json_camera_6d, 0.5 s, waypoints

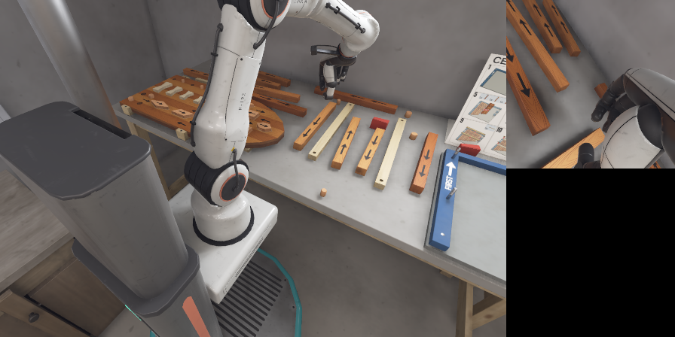R 273 -286 959, 1 72 69, 1 -69 72, 23, tips 24 35 154, 24 98 156, 9 62 105, -14 57 93, -30 56 84. Base. Camera 1409, -1 -73 -69
{"arm": {"position": [0.273, -0.286, 0.959], "rotation": [-1.000, 0.002, 0.012, 0.007, -0.694, 0.720], "gripper": 0.023, "thumb": [0.024, 0.035, 0.154], "index": [0.024, 0.098, 0.156], "middle": [0.009, 0.062, 0.105], "ring": [-0.014, 0.057, 0.093], "little": [-0.030, 0.056, 0.084]}, "base": [0.000, 0.000, 0.000]}

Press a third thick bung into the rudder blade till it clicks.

{"arm": {"position": [0.456, -0.223, 0.891], "rotation": [-0.990, -0.090, 0.113, 0.144, -0.680, 0.719], "gripper": 0.023, "thumb": [0.024, 0.035, 0.154], "index": [0.024, 0.098, 0.156], "middle": [0.009, 0.062, 0.105], "ring": [-0.014, 0.057, 0.093], "little": [-0.030, 0.056, 0.084]}, "base": [0.000, 0.000, 0.000]}
